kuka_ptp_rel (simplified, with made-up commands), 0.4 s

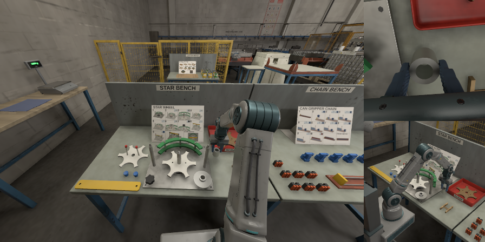R joints 21 34 9 99 -7 46 -3, 569 -130 65, 1 0 -100, -10 -99 0, 43. Torso joints 520. Base. Camera 12 144 688, 83 -6 -56, -7 -100 0

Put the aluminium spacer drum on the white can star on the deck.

PTP_REL {A1 -4.03, A2 -8.57, A3 1.28, A4 1.03, A5 1.51, A6 7.49, A7 4.28}
GRIP(31.2)
